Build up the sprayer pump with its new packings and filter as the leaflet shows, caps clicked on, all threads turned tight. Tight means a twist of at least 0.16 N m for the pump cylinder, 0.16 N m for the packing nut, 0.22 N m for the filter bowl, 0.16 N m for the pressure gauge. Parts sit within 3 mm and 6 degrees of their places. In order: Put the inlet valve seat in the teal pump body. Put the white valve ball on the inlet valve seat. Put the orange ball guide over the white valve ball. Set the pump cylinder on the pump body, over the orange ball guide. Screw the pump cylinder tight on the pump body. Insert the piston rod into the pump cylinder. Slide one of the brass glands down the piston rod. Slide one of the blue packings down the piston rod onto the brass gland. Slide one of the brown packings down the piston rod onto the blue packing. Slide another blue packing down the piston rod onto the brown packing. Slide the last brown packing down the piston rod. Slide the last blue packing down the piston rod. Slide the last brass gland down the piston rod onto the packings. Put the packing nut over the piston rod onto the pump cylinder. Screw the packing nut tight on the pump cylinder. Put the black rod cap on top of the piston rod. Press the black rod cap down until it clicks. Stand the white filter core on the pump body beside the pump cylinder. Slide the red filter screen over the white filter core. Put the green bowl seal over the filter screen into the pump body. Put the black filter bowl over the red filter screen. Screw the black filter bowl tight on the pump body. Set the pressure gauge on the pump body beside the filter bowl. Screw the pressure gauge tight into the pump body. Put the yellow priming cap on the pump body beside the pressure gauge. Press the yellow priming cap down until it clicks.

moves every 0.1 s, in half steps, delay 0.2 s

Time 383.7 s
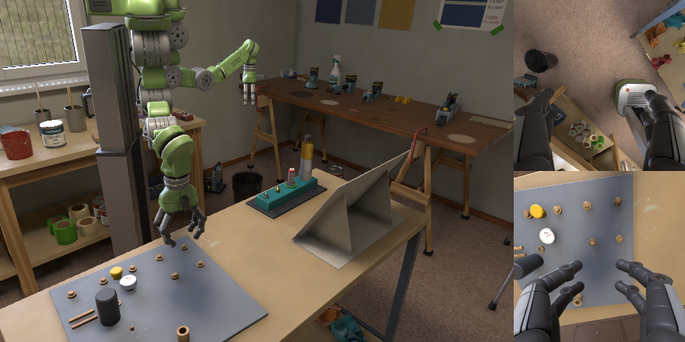C526 R450642447501600501584499555048t518468647i518532647m482532647r482468647e428597520 L493626725500600500504500400126t518574647i518426647m482426647r482574647e437590679

R397516417498484500500
R397518419498484500500
R402520427498486502500
R413522436498488502500
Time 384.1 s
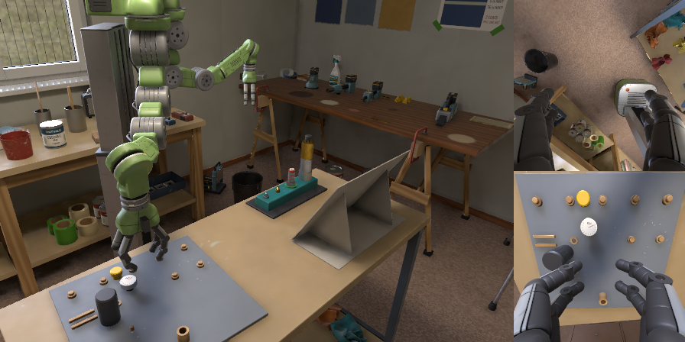C526 R429646429501600501577499564048t518468647i518532647m482532647r482468647e422593507 L493625725500600500504500400126t518574647i518426647m482426647r482574647e437590679

R434520454498492500500
R456516470
R479510488
R492502497
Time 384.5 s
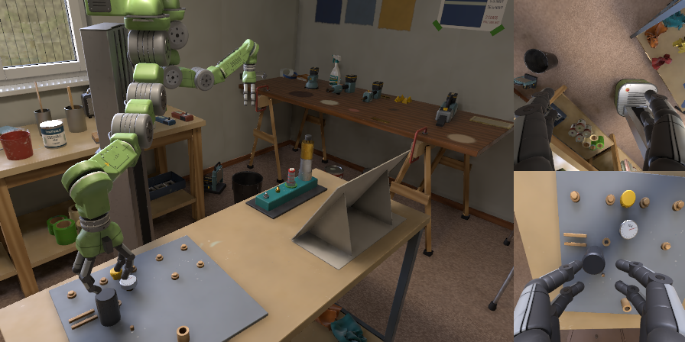C526 R413650417500600502572498570048t518468647i518532647m482532647r482468647e415586494 L493625725500600500504500400126t518574647i518426647m482426647r482574647e438590679

Re502462502
hold
hold
hold
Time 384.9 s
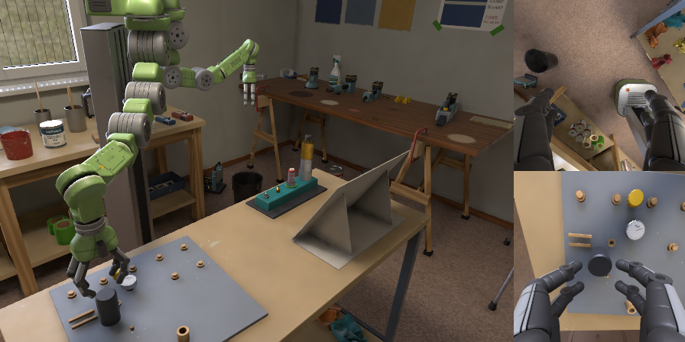C526 R412651416500600501572499569048t518468647i518532647m482532647r482468647e413586493 L493626725500600500504500400126t518574647i518426647m482426647r482574647e438590679

Re500462502
R498498504
hold
R500498504
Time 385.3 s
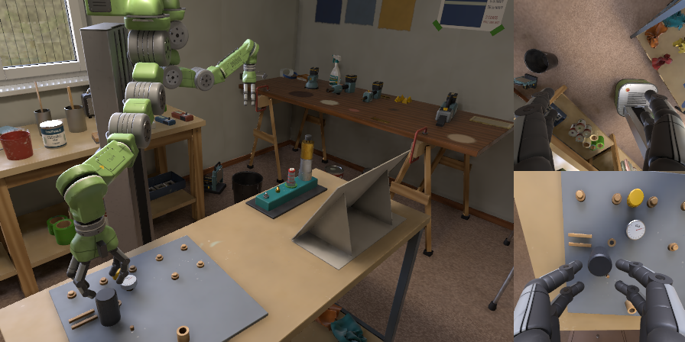C526 R412651416500600501572499569048t518468647i518532647m482532647r482468647e413586493 L493625725500600500504500400126t518574647i518426647m482426647r482574647e438590679

hold
hold
R498514502498498500500
R500530502
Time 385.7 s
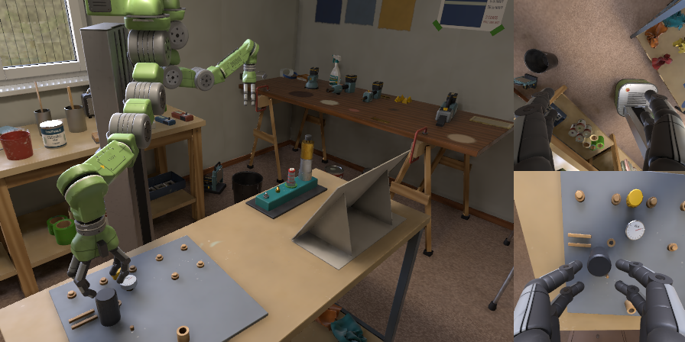C526 R412651416500600501572499569048t518468647i518532647m482532647r482468647e413586493 L493625725500600500504500400126t518574647i518426647m482426647r482574647e438590679

R500540504
R500540502
R498534502
R498524502
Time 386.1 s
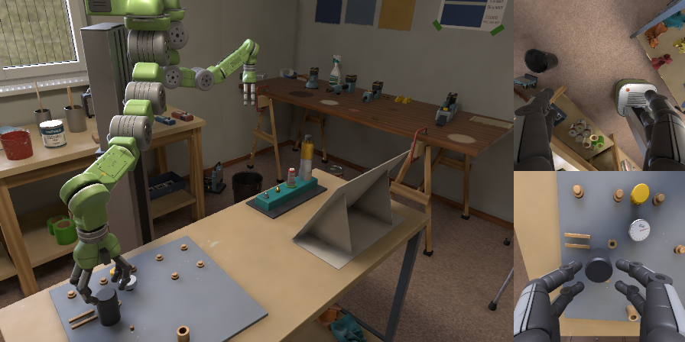C526 R412658417500600500571500570048t518468647i518532647m482532647r482468647e414588493 L493625725500600500504500400126t518574647i518426647m482426647r482574647e438590679

R498512502
R498504502
hold
hold
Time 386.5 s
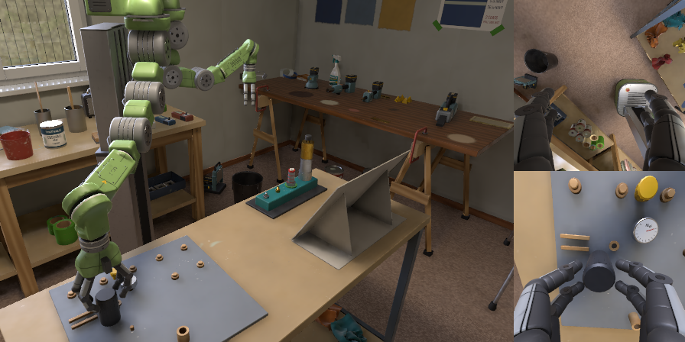C526 R412663416500600500571500570048t518468647i518532647m482532647r482468647e414589493 L493625725500600500504500400126t518574647i518426647m482426647r482574647e438590679

Rt500503500i500497500m500497500r500503500
Rt500508500i500492500m500491500r500508500
Rt500512500i500488500m500488500r500512500
Rt500502500i500497500m500497500r500503500
Rt500506498i500491497m500491497r500509497
Rt500511496i500483494m500483494r500516494
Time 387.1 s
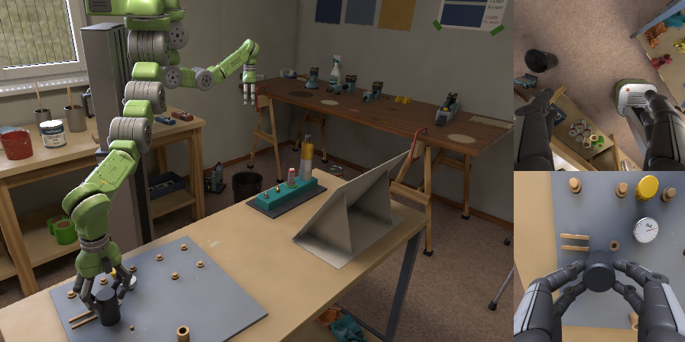C526 R412663416500600500571500570034t518475647i518525647m482525647r482474647e414589493 L493625725500600500504500400126t518574647i518426647m482426647r482574647e438590679

Rt500513495i500482493m500481493r500518493
R498496502t500509497i500487496m500486496r500513496
Rt500509497m500487496
hold
hold
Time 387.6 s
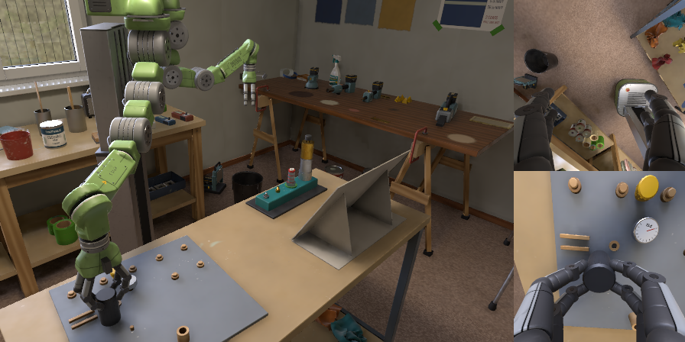C526 R412663417500600500571500570029t519477646i518522646m482522646r482478645e414589493 L493625725500600500504500400126t518574647i518426647m482426647r482574647e438590679

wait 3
R498494502
R498474502
R501454506
R520442520500494500500t499510497i500487496m500486495r500513496
R545440538500488500500
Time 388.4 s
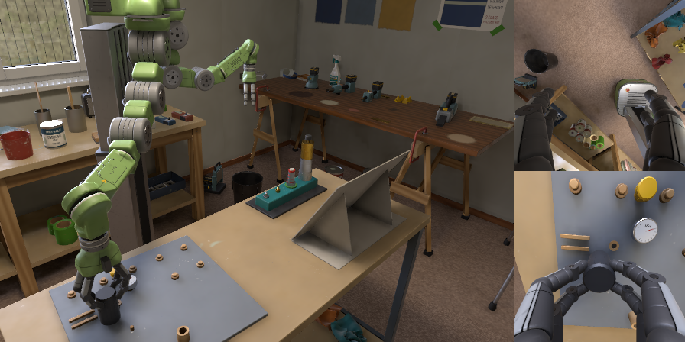C526 R412661416500600500571500570029t519477646i518522646m482522646r482478645e413589493 L493625725500600500504500400126t518574647i518426647m482426647r482574647e438590679

R569444556500476500500t500512496i500484495m500483494r500516495
R588454572500466500500t500513496i500482494m500481493r500518494
R596462580502460500500t500514495i500481493m500480492r500519493
R597466585502460500500
